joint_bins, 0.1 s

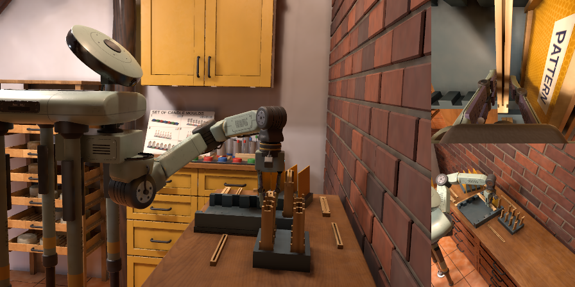R joints -62 112 69 108 62 101 36, 644 12 84, 0 0 -100, 100 0 0, 23. Torso joints 609. Base. Camera 707 -1307 411, -17 98 -12, 99 17 2

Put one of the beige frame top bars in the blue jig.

128 128 128 128 128 128 128 0 128 128 128 128
